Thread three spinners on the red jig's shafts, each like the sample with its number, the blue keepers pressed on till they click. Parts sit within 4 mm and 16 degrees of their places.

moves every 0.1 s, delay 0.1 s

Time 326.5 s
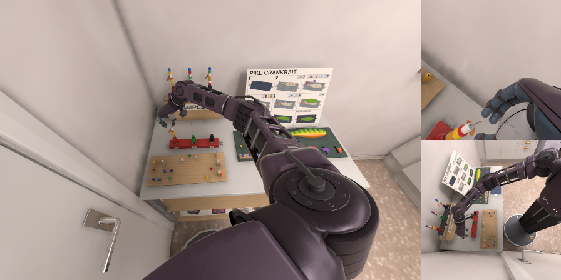C554 R453630367500600500400500500020t513523605i520556605m505556605r491534555l482533550e529580329 E466554

hold
R499493498
R501485497501501500500
R507476491501504500500
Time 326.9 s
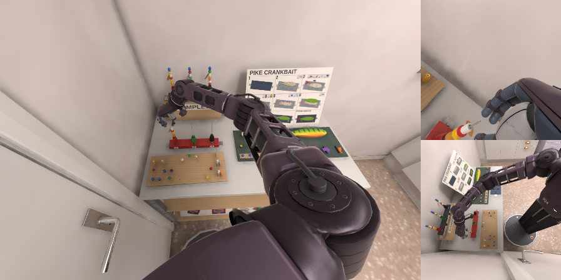C554 R453628366500600500400500500020t513523605i520556605m505556605r491534555l482533550e529579330 E466554

R515472482500508500500
R525479471500513500500
R533490461499516500500
R537499456499517501500
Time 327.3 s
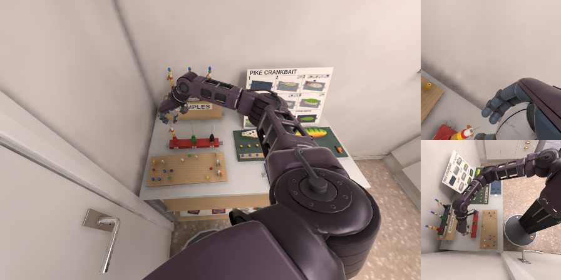C554 R460619360500600501401500512020t513523605i520556605m505556605r491534555l482533550e543575330 E466554

R537504456499517500500
R536512457499517500500
R534519460499518500500
R532527462499518500500
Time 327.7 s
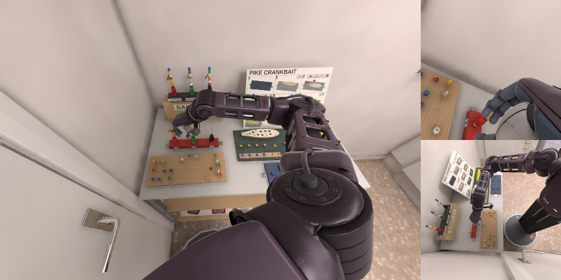C554 R475620342500600501407499537020t513523605i520556605m505556605r491534555l482533550e563575324 E466554

R529532465500518499500
R526537468500518500500
R524540472500517500500
R521542475499517500500e508517483
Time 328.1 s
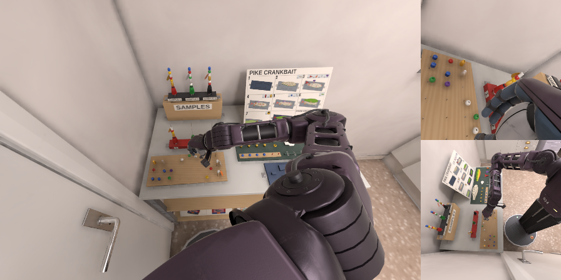C554 R489634327500600501420499560020t513523605i520556605m505556605r491534555l482533550e574579315 E466554

R517539479500516500500
R510529487500510500500
R504519493500505499500
R501509498
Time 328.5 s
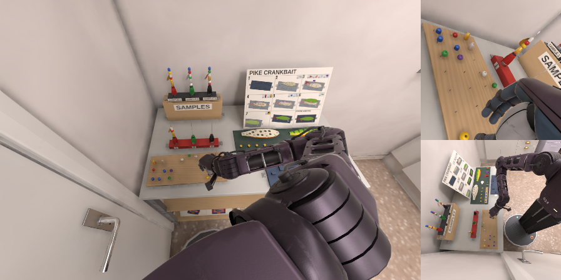C554 R496650319499600500435499576020t513523605i520556605m505555605r491534555l482533550e577586309 E466554

hold
R499500500
R499500500
hold
R498504499
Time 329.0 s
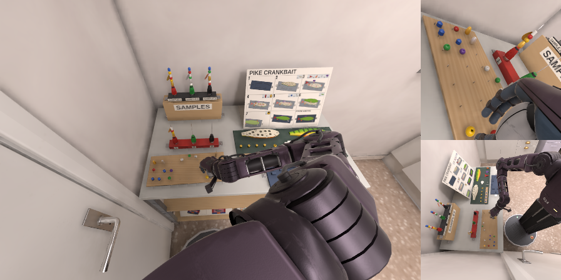C554 R497652318500600500436500577020t513523605i520556605m505555605r491534555l482533550e576588308 E466554

R498509499
R498514499
R498517498
R499515499
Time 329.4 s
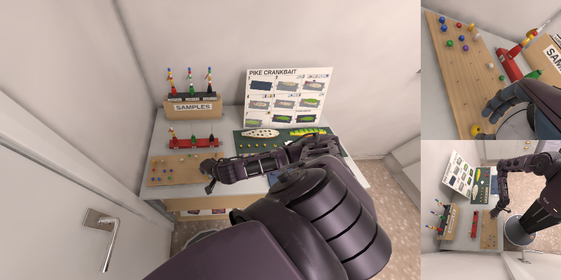C554 R496657318500600500436500577020t513523605i520556605m505555605r491534555l482533550e575590307 E466554

R499510499
hold
hold
hold
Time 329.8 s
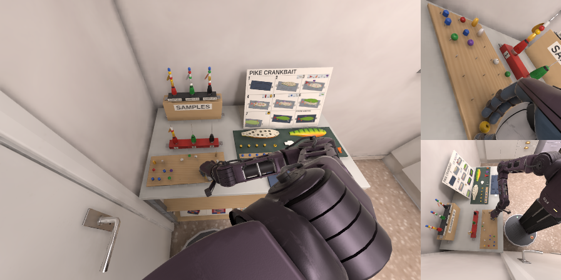C554 R496660318500600500436500577020t513523605i520556605m505555605r491534555l482533550e575592306 E466554

hold
hold
R499500501
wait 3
Rt500505500i500495500m500495500
hold
